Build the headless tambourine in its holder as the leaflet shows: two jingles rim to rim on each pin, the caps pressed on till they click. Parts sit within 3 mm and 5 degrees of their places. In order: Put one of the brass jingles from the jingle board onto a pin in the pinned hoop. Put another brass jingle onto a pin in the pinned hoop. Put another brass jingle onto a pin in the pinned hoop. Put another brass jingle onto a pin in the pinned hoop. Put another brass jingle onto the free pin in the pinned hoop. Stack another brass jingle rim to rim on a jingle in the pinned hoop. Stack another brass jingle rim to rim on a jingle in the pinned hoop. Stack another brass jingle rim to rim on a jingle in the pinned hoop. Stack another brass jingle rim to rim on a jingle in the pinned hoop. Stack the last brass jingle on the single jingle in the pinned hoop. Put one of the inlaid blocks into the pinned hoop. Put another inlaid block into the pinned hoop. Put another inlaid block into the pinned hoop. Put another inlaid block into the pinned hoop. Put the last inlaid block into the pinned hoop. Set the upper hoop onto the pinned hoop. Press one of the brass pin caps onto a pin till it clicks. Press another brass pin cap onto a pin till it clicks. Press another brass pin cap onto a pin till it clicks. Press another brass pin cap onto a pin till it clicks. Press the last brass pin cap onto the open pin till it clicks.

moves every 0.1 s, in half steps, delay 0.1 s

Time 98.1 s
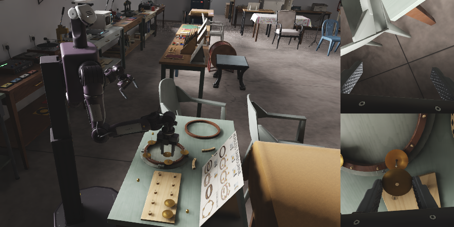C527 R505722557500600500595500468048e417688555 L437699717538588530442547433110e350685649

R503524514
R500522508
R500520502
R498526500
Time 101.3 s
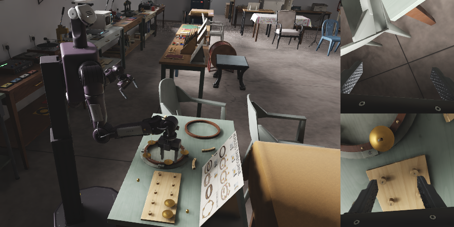C527 R507721540500600500595500468063e420688553 L437699717538588530442547433110e350685648

R504498394
R504498394
R501500396
R501502396
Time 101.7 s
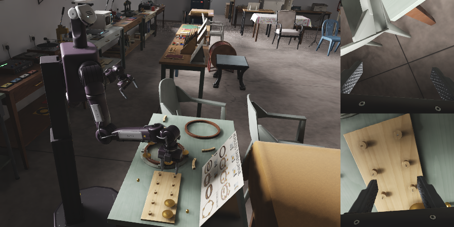C527 R508721516500600500595500468063e426686549 L437699717538588530442547433110e350685648

R501504400
R501512406
R503520414
R501526440
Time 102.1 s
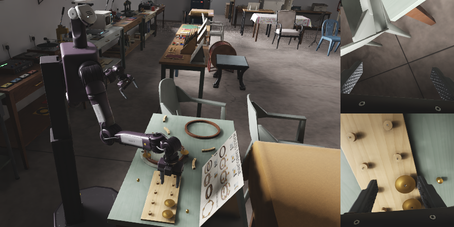C527 R508723494500600500595500468063e433683542 L437699716538588530442547433110e351685648

R500526468
R497516490
hold
hold
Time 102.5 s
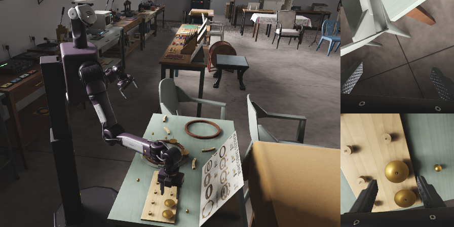C527 R509729485500600500595500468063e436681539 L437699716538588530442547433110e351685648

hold
R498514500
R498528500
R498534502
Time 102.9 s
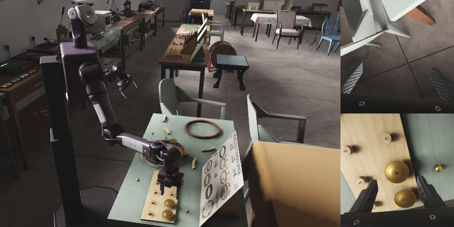C527 R508730485500600500595500468063e436681539 L437699716538588530442547433110e351685648

R498536502
R498532502
R498524502
R498512502
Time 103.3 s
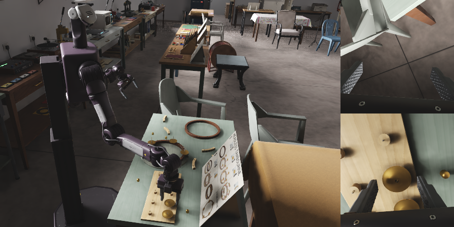C527 R508738485500600500595500468063e436681539 L437699716538588530442547433110e351685648

hold
hold
R498498500500500500460
R498498500500500500460
R498498500500500500460
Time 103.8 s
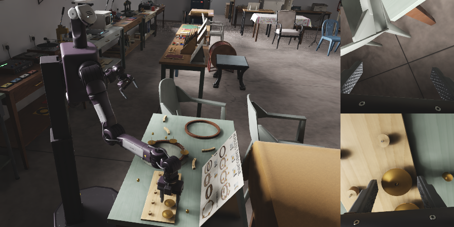C527 R508740485500600500595500468063e436681540 L437699716538588530442547433110e351685648

R498498502500500500460
R498498502500500498490
R498498502500500498490
R496498502500500500490
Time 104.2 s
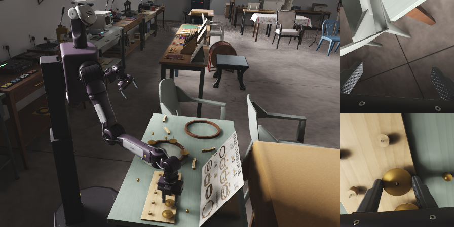C527 R509740485500600500595500468048e436681540 L437699716538588530442547433110e351685648

hold
R498498500
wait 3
R498478502
R498456504
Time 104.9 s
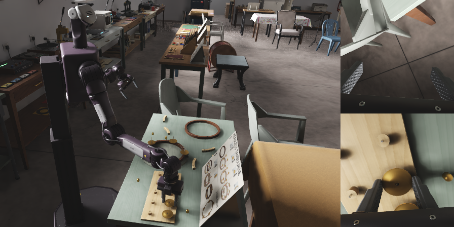C527 R508740485500600500595500468048e436681540 L437699716538588530442547433110e351685648

R493436514
R488426531
R483436557
R478456579e466518534
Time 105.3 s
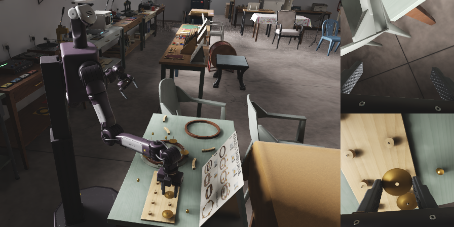C527 R508727488500600500595500468048e434683541 L437699716538588530442547433110e351685648

R473476595
R471490601
R471498603
R470500605
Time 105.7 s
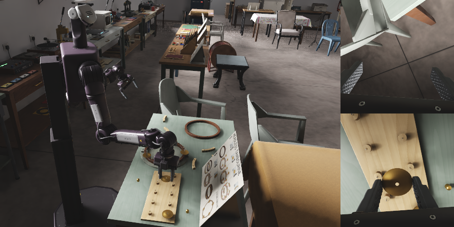C527 R503721508500600499595499468048e424687549 L437699717538588530442547433110e351685649

R470500605
R471500603
R471500603
R471498603
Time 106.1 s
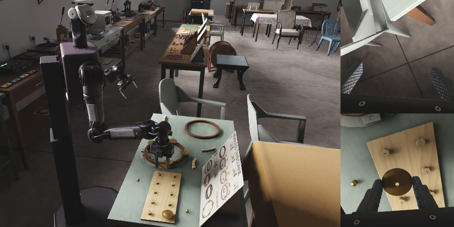C527 R497721531500600499595500468048e412689554 L437699717538588530442547433110e350685649

R471498603e464500506
R471500603e470498502
R473500603e476496495
R473500603
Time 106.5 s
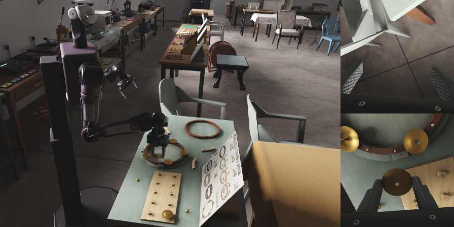C527 R491721554500600500595500468048e403688554 L437699717538588530442547433110e350685649

R473500601
R473498601
R471498603
R473500601
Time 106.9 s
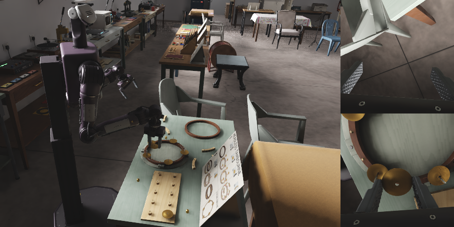C527 R485721577500600500595500468048e402688551 L437699717538588530442547433110e350685649

R475500597
R475498591
R480500571
R488498545
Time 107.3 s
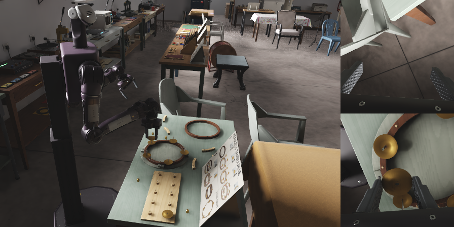C527 R480721599500600499595500468048e407688550 L437699717538588530442547433110e350685649

R495498522
hold
hold
hold
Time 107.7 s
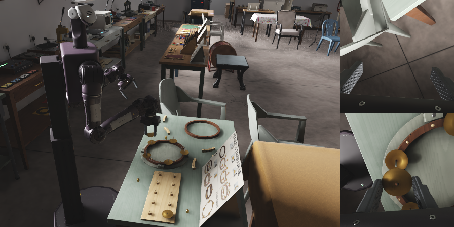C527 R478721605500600500595500468048e409688551 L437699717538588529442547433110e350685649

hold
hold
R501510510
R505520522
R505524522
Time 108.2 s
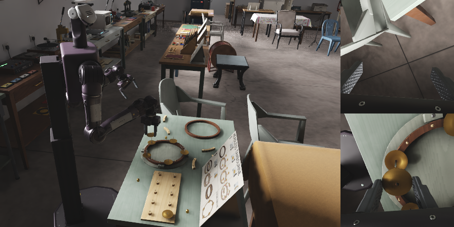C527 R478722606500600500595500468048e410688552 L437699717538588529442547433110e350685649

R503524514
R500522506
R498520502
R498526498
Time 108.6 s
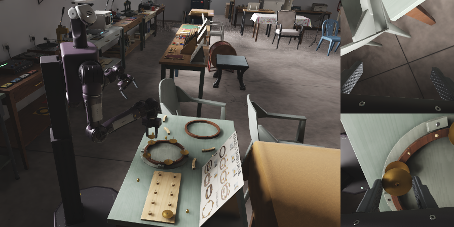C527 R480728610500600500595500468048e411688553 L437699717538588529442547433110e350685649

R498532498
R498534498
R498532498
R500518500
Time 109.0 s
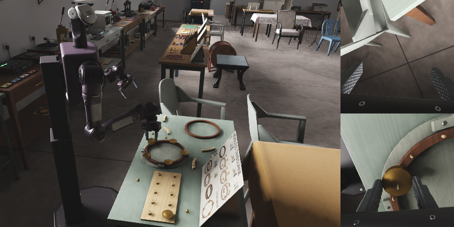C527 R479735610500600500595500468048e409688554 L437699717538588529442547433110e350685649

hold
hold
R498498498
R498498498500500500512
hold
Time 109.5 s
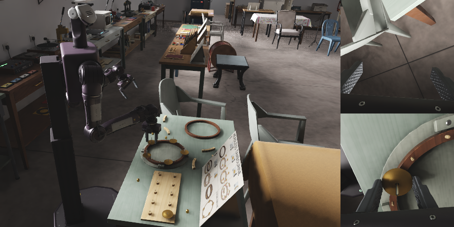C527 R479737610500600500595500468048e409688554 L437699717538588529442547433110e350685649

hold
hold
hold
hold
R498480500500500500503
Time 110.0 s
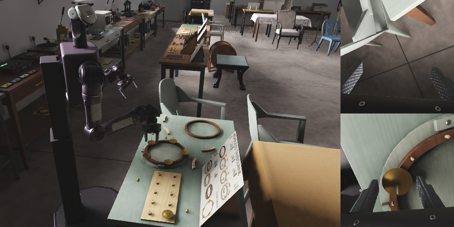C527 R479737610500600500595500468060e409688554 L437699717538588529442547433110e350685649

R498458496
R503440480e502500496
R506434458e496500494
R511450435e487500489
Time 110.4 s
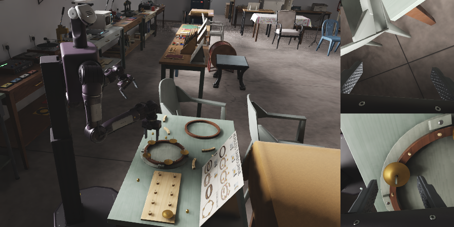C527 R480729608500600500595500468063e409688553 L437699717538588529442547433110e350685649

R517470413
R517486403
R517494399
R519498397
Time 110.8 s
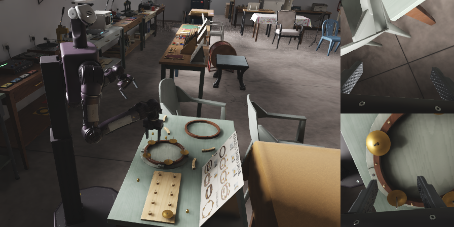C527 R483721590500600500595500468063e405688551 L437699717538588529442547433110e350685648

R520500395
R519500397
R519500397
R519498397
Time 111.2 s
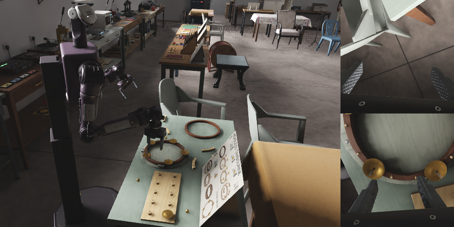C527 R487721567500600500595500468063e401688553 L437699717538588529442547433110e351685649

R519498397
R519500397
R519500397e536504508
R519498397
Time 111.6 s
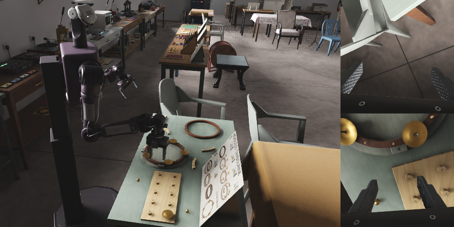C527 R492721544500600501595501468063e405688555 L437699717538588530442547433110e351685649

R519498397
R522498395
R519498397
R519498399
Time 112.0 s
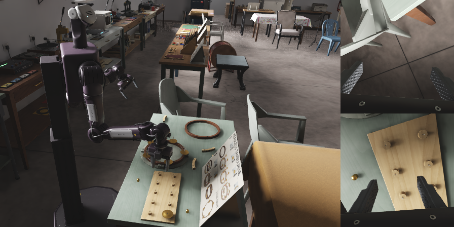C527 R496721521500600501595501468063e415689554 L437699717538588530442547433110e351685649

R519498399
R519498399
R519498399
R517502401
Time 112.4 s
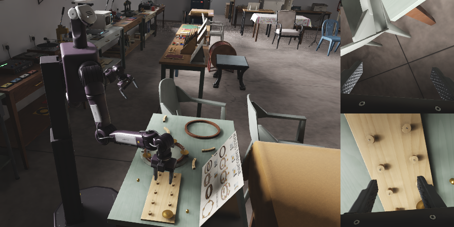C527 R501721498500600501595501468063e427686546 L437699716538588530442547433110e351685648

R517506405
R517512409
R514520419
R509526444
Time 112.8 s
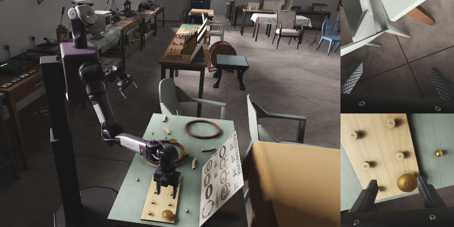C527 R505723477500600501595501468063e437680535 L437699716538588530442547433110e351685648

R504526470
R501516490
R498502498
hold
